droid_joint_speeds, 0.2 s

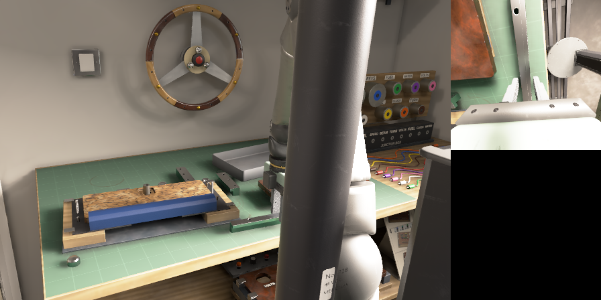R joints 14 18 -11 126 6 37 65, 402 -164 881, 0 0 -100, -100 9 0, 31. Torso joints 467. Base. Camera -284 346 1333, 84 -43 -32, -45 -89 2

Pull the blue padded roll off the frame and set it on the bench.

[-0.04, -0.13, -0.03, -0.04, -0.05, 0.16, 0.06, 0.72, 0.000, 0.000, 0.000, 0.00]
